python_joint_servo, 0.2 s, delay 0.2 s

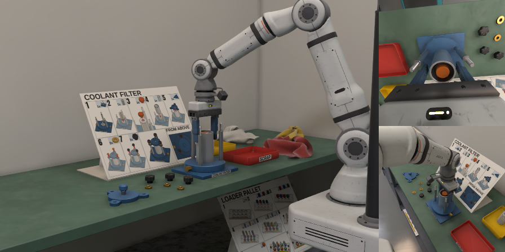R joints -22 15 106 0 59 22, 500 183 116, -1 0 -100, 0 100 0, 70. Torso joints 415. Camera -603 1277 401, 72 -67 -16, -68 -73 -1
arm.servo_j([-0.392, 0.270, 1.852, 0.007, 1.025, 0.389])
arm.gripper.move(0.070)
torso.move(0.415)

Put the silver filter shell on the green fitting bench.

arm.servo_j([-0.392, 0.273, 1.854, 0.007, 1.020, 0.388])
arm.gripper.move(0.048)
